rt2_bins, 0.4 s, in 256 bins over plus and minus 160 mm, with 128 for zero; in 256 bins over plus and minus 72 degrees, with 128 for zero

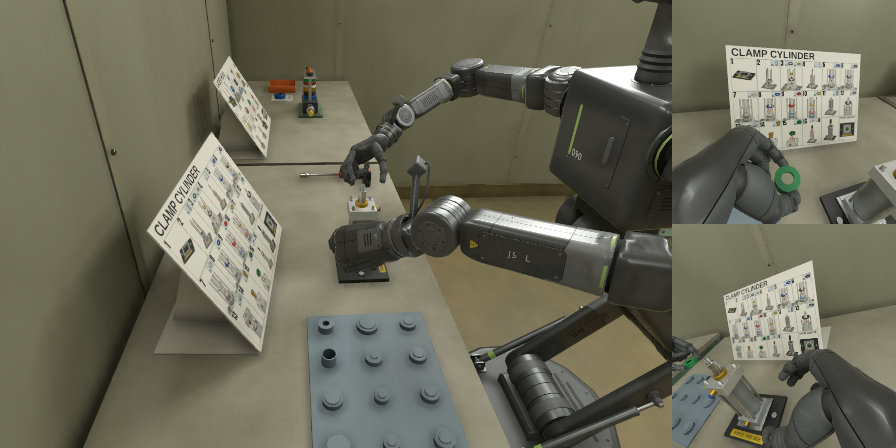R 509 -181 145, 0 85 -53, 100 0 0, 60, tips 15 10 125, 24 84 125, 7 85 125, -9 40 66, -21 39 59. L 587 142 161, 0 -67 -75, -100 0 0, 18, tips 15 -23 124, 15 -68 125, 7 -45 63, -10 -43 56, -22 -42 51. Base. Camera 682 778 614, -9 -85 -53, -100 9 2

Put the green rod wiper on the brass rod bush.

0 128 128 128 128 128 128 96 128 128 128 128 128 128 128 128 128 128 128 128 128 128 128 113 66 160 128 128 128 248 128 128 128 128 128 128 128 128 128 128 128 128 128 128 128 128 128 128
